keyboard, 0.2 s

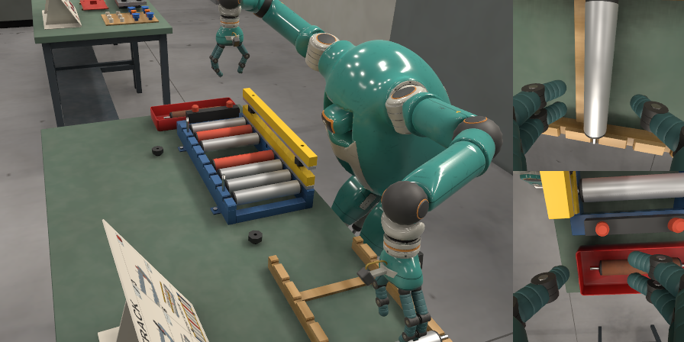R -70 588 1628, 0 100 1, -93 1 -37, 55, tips 0 -36 145, 12 35 146, -12 36 147. L 272 694 650, 7 98 -16, -35 17 92, 60, tips 0 39 146, 12 -38 146, -12 -38 146. Base. Camera 796, 2 51 86, 100 -3 0

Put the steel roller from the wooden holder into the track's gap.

L> d3 f25 s4 x9 thumb 0 -3 0 index 0 3 0 middle 0 3 0
